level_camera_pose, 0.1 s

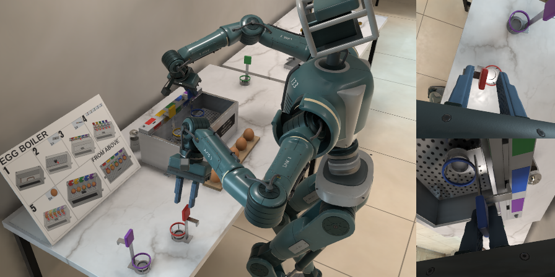R -63 818 1427, 28 84 47, -86 0 51, 9. L -70 841 868, -16 92 -35, -90 0 43, 32. Base. Camera 1005, 0 59 81, 100 1 0
R484705607528584547414500551009 L483710467484592465410500543032 B500500500

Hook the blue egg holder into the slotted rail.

R484706607528584547414500551000
